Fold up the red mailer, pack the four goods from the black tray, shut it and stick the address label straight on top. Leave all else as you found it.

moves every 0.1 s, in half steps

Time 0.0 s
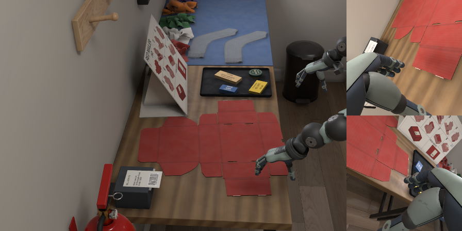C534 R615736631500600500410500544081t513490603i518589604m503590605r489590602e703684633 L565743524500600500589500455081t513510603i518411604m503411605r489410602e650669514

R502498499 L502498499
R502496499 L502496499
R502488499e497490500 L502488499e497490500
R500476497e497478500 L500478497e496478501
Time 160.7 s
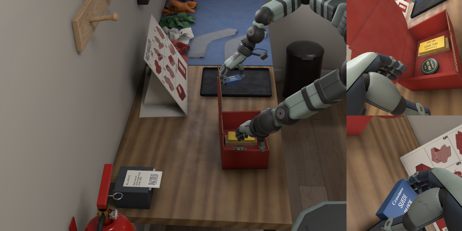C534 R548749671500600500407500464066t512501605i518579606m503580605r489580602e625679718 L552738555510598516555507417069t512502605i517420606m503420605r490419602e605645500

R507488470500462500500
R507488467500462500500
R509490465500462500500
R509490465500462500500e480502490
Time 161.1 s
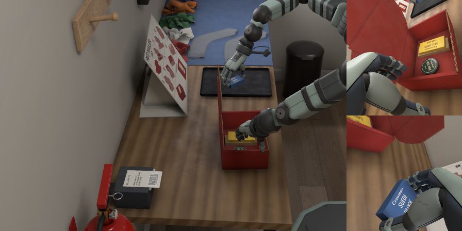C534 R549746664500600500421500439066t512501605i518579606m503580605r489580602e623678717 L552738555510598516555507417069t512502605i517420606m503420605r490419602e605645500

R506490465498462501500
R508490464500462500500
R506490462500462500500
R506492455500462500500
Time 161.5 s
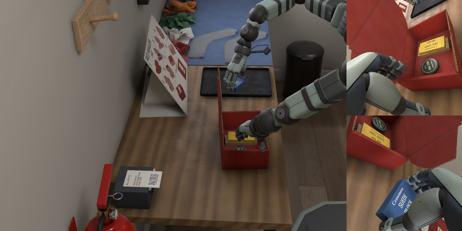C534 R550745657500600500441500419066t512501605i518579606m503580605r489580602e618677715 L552738555510598516555507417069t513502605i517420606m503420605r490419602e605645500

R503494448500462500500
R500496437500462500500
R498498431500462500500
R495500425500462500500t499514500r501497500
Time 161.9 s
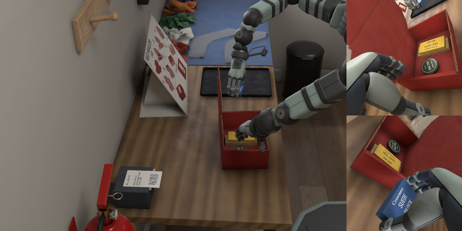C534 R550744644499600500467500406066t512501605i518579606m503580605r489580602e608674708 L552738555510598516555507417069t512502605i517420606m503420605r490419602e605645500

R496498420500462500500
R495498415500464500500e438498436
R494498414500468500500e443500436
R496504412500480500500t501514500r499497500e449504433
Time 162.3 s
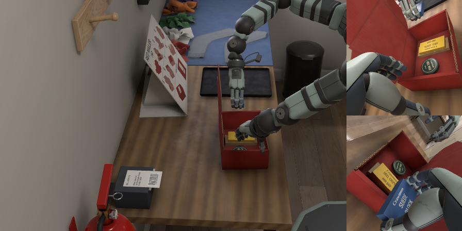C534 R549744625500600500493500400066t511502605i518579606m503581605r490578602e595673695 L552738555510598516555507417069t512502605i517420606m503420605r490419602e605645500

R498508413500490500500e457506437
R498512413e461510436
R498516418i499490500m500497500r501497500e466516443
R499510450
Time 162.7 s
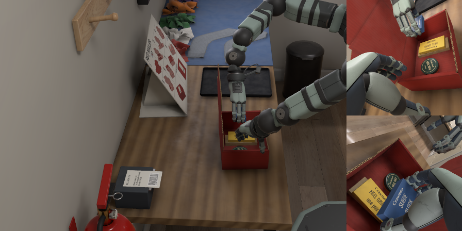C534 R548747607500600500498500400066t511502605i518579605m504581605r489576602e587675682 L552738555510598516555507417069t512502605i517420606m503420605r490419602e605645500

R502502483
hold
hold
hold
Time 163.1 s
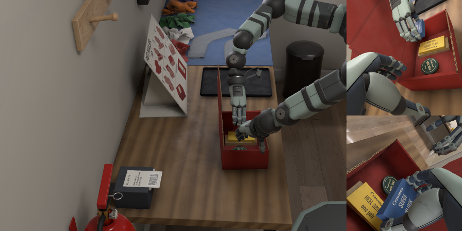C534 R548747604500600500498500400066t511501605i518579605m504580605r489576602e586676680 L552738555510598516555507417069t512502605i517420606m503420605r490419602e605645500

hold
R502500503t502514500m499497500r502498500
hold
hold
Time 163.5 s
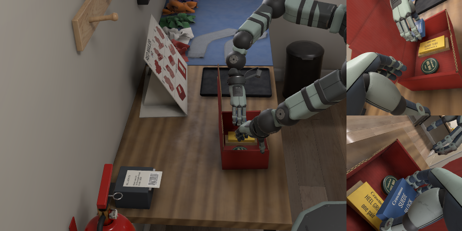C534 R548748605500600500498500400066t512501605i519579605m503580605r489576602e586676681 L552738555510598516555507417069t512502605i517420606m503420605r490419602e605645500

hold
R505524496
R507550492
R510562490
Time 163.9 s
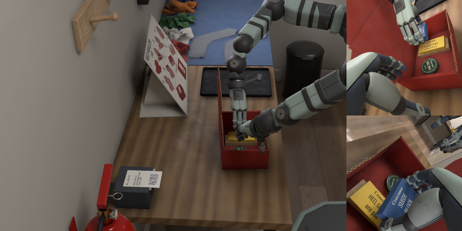C534 R549753604500600500498500400066t512501605i519579605m503580605r489576602e586679680 L552738555510598516555507417069t512502605i517420606m503420605r490419602e605645500

R507560490
R506548495
R504532499501500502500t500511501i498493501m499498501r502499500
Rt500504500i499498500m500499500r501500500
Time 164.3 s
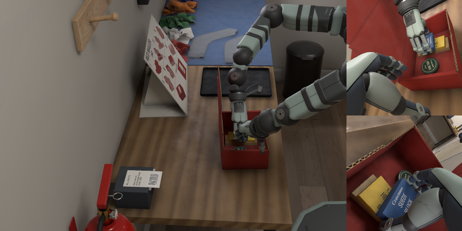C534 R549764602500600500498500400066t512501605i519579605m503580605r489576602e585684677 L552738555510598516555507417069t512502605i517420606m503420605r490419602e605645500

Rt500499500i500501500m500501500r500501500
hold
Rt500499500i500501500m500501500r500501500
Ri500501500m500501500r500502500
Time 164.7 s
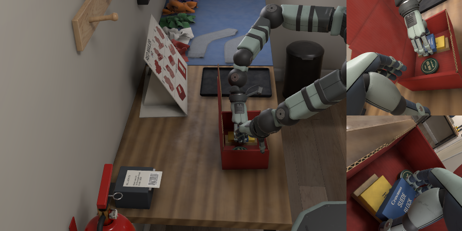C534 R549764602500600500498500400069t512499604i519581605m503582605r489576602e584684677 L552738555510598516555507417069t513502605i517420606m503420605r490419602e605645500

Rt500497500i500503500m500503500r500504500
Rt500494500i500505500m500506500r500508500
Rm500504500r501509500
Ri499502500
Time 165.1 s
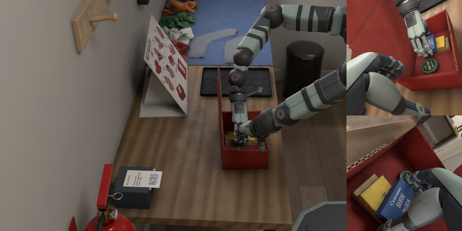C534 R549764602500600500498500400080t512494604i519586605m503586605r489584602e585684677 L552738555510598516555507417069t513502605i517420606m503420605r490419602e605645500

R501492502
R501452502e502484509
R503414500e505460516
R505414506499504498500
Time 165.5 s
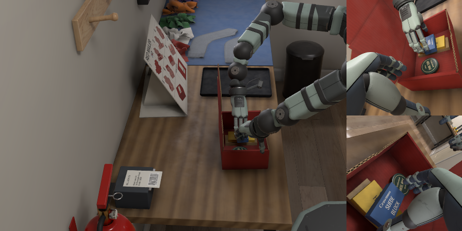C534 R549755602500600500498500400080t512493604i518586605m503587605r490587602e585680679 L552738555511598516555507417069t512502605i517420606m503420605r490419602e605645500

R504436512496508495500
R504460522494516492500
R504472532491522489500
R508478540491526485500
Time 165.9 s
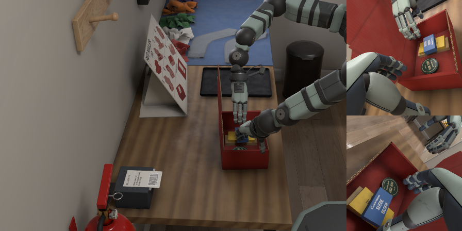C534 R550744606505600496487497401080t512493604i518586605m503587605r490587602e589676686 L552738555510598516555508417069t512502605i517420606m503420605r490419602e605645500

R509480544489528483500 L503498500502498499500
R509482544489530483500 L502496496507488490500
R510482545489532483500 L500492490513480480500
R508484547488532481500 L499492488514476476500
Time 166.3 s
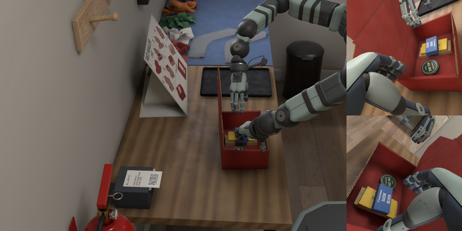C534 R552740616516598486464493407080t512493604i518586605m503587605r490587602e596677696 L552737554516596522562507422069t512502605i517420606m503420605r490419602e606646498

R508486547488532481500 L499492488514474476500
R510488545490532480500 L499492488516474478500
R508488547490532480500e536514538 L497492487517474479500
R507488545489532483500e538516536 L497492487517474479500
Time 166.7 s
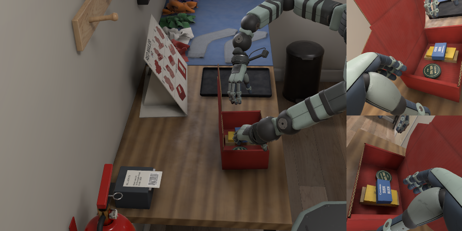C534 R553737625525593473442492419080t512493604i518586605m503587605r490587602e604679705 L551735552526589537577504436069t513502605i517420606m503420605r490419602e608650493

R507488542489532483500e537514535 L499492488517474479500m500502500r500502500
R506490541489532483500 L497494487516474485500t500496500i500504500m500505500r500505500
R506490541489534483500 L496496485518472491500t500493500i500507500m500508500r500508500
R505488539489534483500 L493496485519470495500t500490500i500510500m500510500r500510500
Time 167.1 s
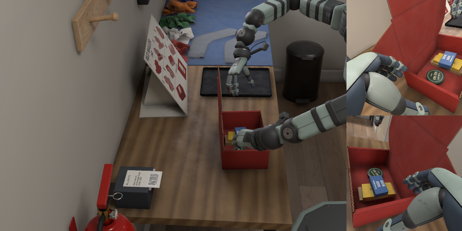C534 R554735634528587459423495437080t512493604i518586605m503587605r490587602e613682712 L550734550527580554589501454062t513498605i517423606m503424605r490423602e612655487

R502488536491532485500t500502500i500497500m500498500r500497500 L492496486519470498500t500490500i500510500m500511500r500511500
R499492528489532489500t500505500i500493500m500494500r500494500 L492498486519470498500t500490500i500510500m500512500r500512500
R494494522488532494500t500508500i500491500m500491500r500491500 L492498486522468499500t500491500i500510500m500505500r500505500
R493494518484532499500t500510500i500490500m500489500r500490500 L492496486520468500500t500492500i500504500m500505500r500505500
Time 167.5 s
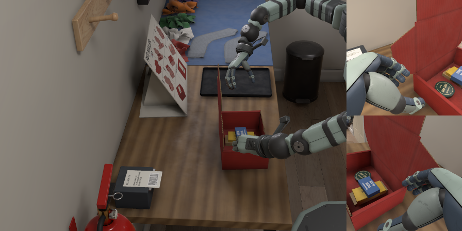C534 R553733640524581446410499457070t512498605i518579605m503581605r490581602e621683717 L548733547514570570597505476038t513487605i517436606m503437605r490436602e617661481

R493494513483530501500t500511500i500490500m500489500r500489500 L492496486521468501500t500498500i500504500
R493496513481530502500t500511500i500489500m500489500r500489500 L490496487521468501500m500501500
R493498513481532502500t500512500i500489500m500489500r500488500 L490498487521468501500t500496499i500505499m500502499
R491498512481532502500t500511500i500495500m500489500r500490500 L489498489520468503500t500498500i500501500m500501500
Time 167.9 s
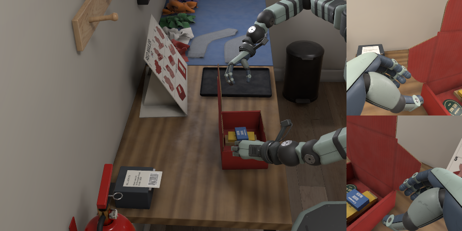C534 R551732643509572432402494480044t512511605i518566605m503568605r490568602e628685720 L544732544495558581600507501032t513484605i517440606m503438605r490438602e623668477

R491496512480532503500t500503500i500495500m500495500r500495500 L490498487520468503500
R493498513478532504500t500503500i500496500m500496500r500497500 L489496489520466503500
R494498512478532504500i500498500m500499500 L490496490521466504500
R491498512478532504500t501507499i500497500m500498500 L488498491521468504500
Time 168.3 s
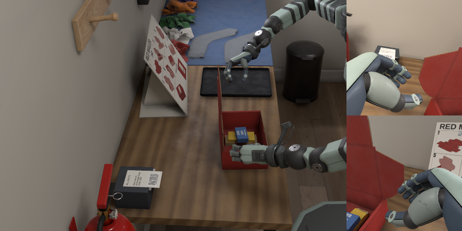C534 R548731645490561421401491505032t512516605i518561605m503561605r490562602e634687722 L541732542473545585596507526030t513482605i517440606m503439605r490438602e625674475

R490498510478532504500t500502500i500499500m500499500 L488498491521468504500
R490498510478532504500t500504499i500497500m500499500 L487500493518466504500
R490498510478532504500t500498500i500501500 L488498494518466504500
R490498510479532506500i500501500 L488498497519466505500
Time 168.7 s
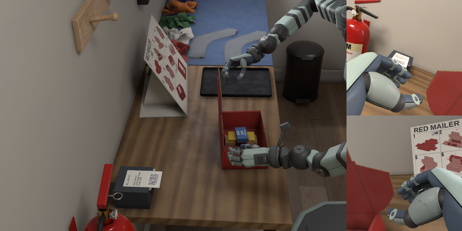C534 R545730647469547417405491530027t513520604i518559605m503560605r490561602e636689722 L537731540451532581586504550030t513482605i517440606m503439605r490438602e621678476

R492500509479532506500 L485498497518466507500
R490500510479534506500m500501500e488526494 L478498501515468506500
R487500510479534506500e481528492 L470498508513468507500
R485498509481532505500e476530488 L449500522512466509500
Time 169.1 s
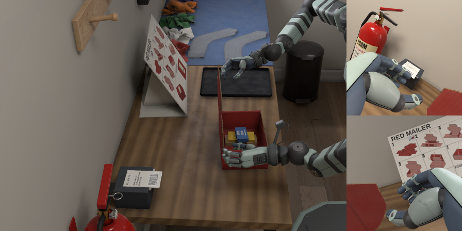C534 R541730649447533422416494554030t513518604i518561605m503561605r490561602e633694721 L532731539431521570571501570030t513482605i517440606m503439605r490439602e611683481

R483498508482532506500 L434502533510466510500
R478500507482534506500 L454500525508478507500
R468500502483534508500
R451498482487534510500 L502496499
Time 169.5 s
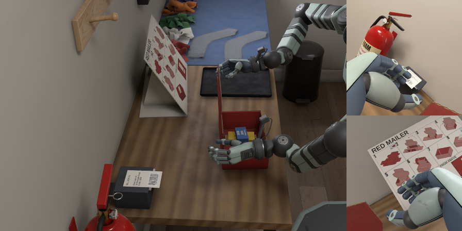C534 R535730652428520433432499573030t513518604i518561605m503561605r490561602e625702716 L521731544420514558559500581030t513482605i517440606m503439605r490439602e598688491

R437498468491532512500
R453500475495522506500
hold
R500496500
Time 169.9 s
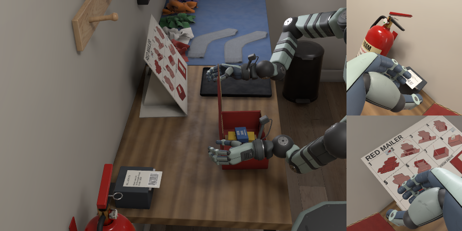C534 R525730647418514445445500583030t513518604i518561605m503561605r490561602e613711706 L521731543420514558559500581030t513482605i517440606m503439605r490439602e598688492

hold
hold
hold
R500500497
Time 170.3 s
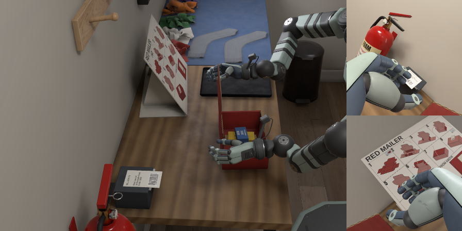C534 R525730648418514445445500583030t513518604i518561605m503561605r490561602e613711706 L522731543420514559559500581030t513482605i517440606m503439605r490439602e598688492

R502500496
hold
hold
hold
R502496499 L506498508
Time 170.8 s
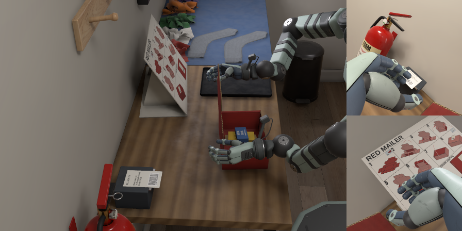C534 R525730647418514445445500583030t513518604i518561605m503561605r490561602e613711705 L522731543420514559559500581030t513482605i517440606m503439605r490439602e598688492

R500496497 L509496515
R502496493 L508496517
R504498489 L507498512
R508498491 L510498510
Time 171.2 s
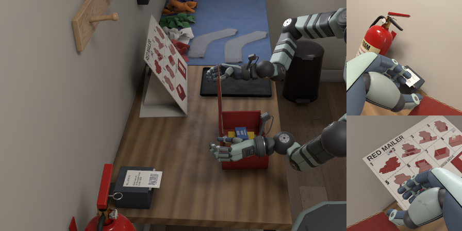C534 R525729646418514445445500583029t513520604i518561605m503561605r490561602e612711705 L523730546420514558559500581028t513480605i517440606m503439605r490439602e597689493

R513498490 L515498509t500502500
R518498491 L519498508t500504500
R524500492t500495501 L523498507t500506500e501520502
R525498490t500493501 L527498509e504524499
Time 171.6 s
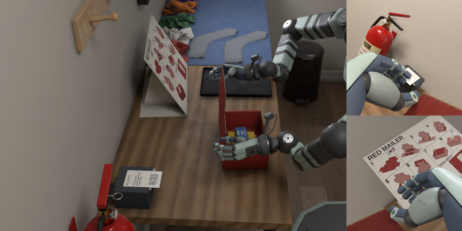C534 R528729645417514445445500583025t513523603i518561605m503561605r490561602e612712704 L526730547420514558559500581024t513476604i517440606m503439605r490439602e597691493

R529498488t500491502 L530498510t500509501e504524499
R531500484t500489502 L532500516t500511501e510540497
R530500477500498500500t500487502e503532485 L533500523t500513502e522562496
R531500468t500484502e507544477 L532500528t500516502e532580496
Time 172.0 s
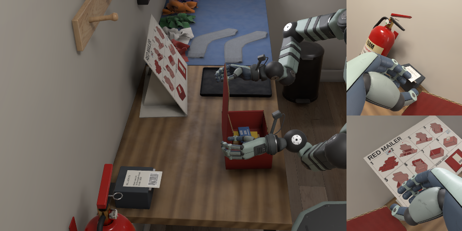C534 R534729644417514445445500583021t513528603i518561605m503561605r490561602e614716703 L532730548420514559559500581021t513473603i517440606m503439605r490439602e601699491

R528500464t500481502e505548471 L527500532t500518502e536584500
R522500466501496502500t499485501e508542474 L522500529498502501500t499514501e529566505
R516498465501490502500t500489500i500501500m500501500r500501500e510528487 L519498531498508501500t500510500i500499500m500499500e520536503
R511496469498480501500t500489499i500504500m500504500r500504500 L512496531500520503500t500510499i500495500m500496500r500496500e521498481
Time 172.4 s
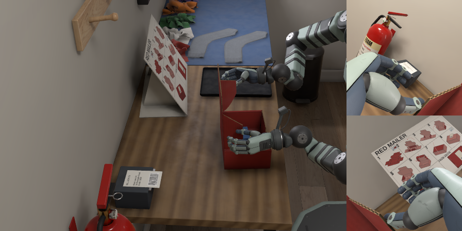C534 R539729637420514442441499581038t512511605i518561605m503561605r490562602e616724699 L537730555422515561562500579037t512489605i517440606m503439605r490439602e607712491

R505496474498470501500t500488498i500508500m500508500r500508500 L506496531501532502500t500511499i500492500m500492500r500493500e525464463
R499498476500464500500t501486498i500510500m500510500r500510500 L502500526500538500500t501514498i500490500m500490500r500490500
R494500479500462500500t501484498i500511500m500511500r500511500 L497500522500538500500t501515498i500489500m500489500r500489500
R491500482500462500500 L491500522502538499500t501513498m500492500
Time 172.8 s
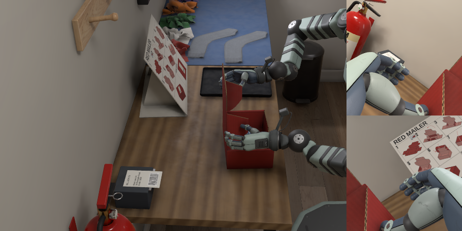C534 R539729631436513424423499564060t512499604i518571605m503571605r490572602e619713708 L537730561440514579579501561059t512500604i517429606m503429606r490429602e612704484

R488500481500462500500t502492499 L490500520500540497500t501508499r500495500
R488500481500462500500t502497499 L489502519499540498500t501504500
R488500481500460497500t501501500 L489500519499538498500t501500500
R487500483500462497500t501504500 L489500519499538498500t501497501
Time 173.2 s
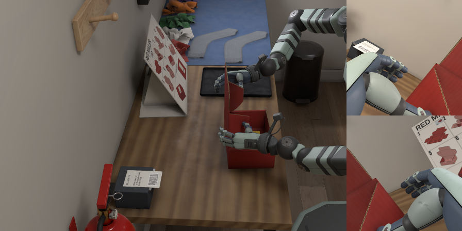C534 R537729626461513409408499539070t513493603i518575605m503575605r490576602e619705712 L535730566465514593594500535069t513507603i517425606m503425606r490424602e613697482

R485498484500462500500t501506501 L487498520498538501500t501495501
R487498477500462500500t500507501 L488498524498538501500t500494501
R489500473502464499500i500498500m500498500r500498500 L492498529500536500500m500502500r500501500
R494500472500470500500t499507501e474502482 L496500528500530500500t499493501i500502500r500502500
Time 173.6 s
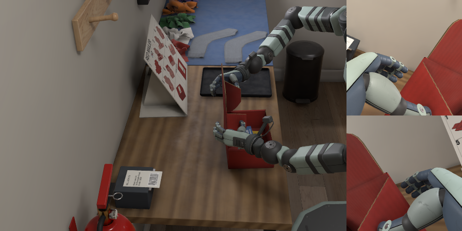C534 R535729621488514402401500512063t514499604i518575605m503575605r490576602e614702710 L533730571492514599600500508064t514502604i517425606m503425606r490424602e608694484

R499500473501478502500t499507501i500497500r500496500e479508483 L501500527498522501500t499493501i500503500m500504500r500504500
R502498476t499515501i500493500m500496500r500494500 L503498523m500505500r500505500e485508514
R501498482500498500500t499508501i500496500m500498500 L502498519500502500500t499500500i500503500m500505500r500505500
R498498484t500507500i500496500m500497500r500495500 L501498517i500503500m500505500r500505500
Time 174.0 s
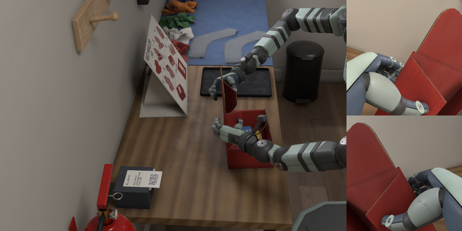C534 R535729616498514401400500502048t513510605i518569605m503572605r490570602e611703708 L534730576502514599600500498055t513496605i517428606m503430606r490429602e605695487

R495498486t500505500i500496500m500496500r500494500 L495498514i500504500m500505500r500505500
R494498489t500505499m500496500 L493498510m500505500r500505500
R495498491t500505500i500495500m500496500r500495500 L495498509i500504500m500505500r500505500
R497498492t500506500i500495500m500496500r500496500 L497498510i500504500m500505500r500505500
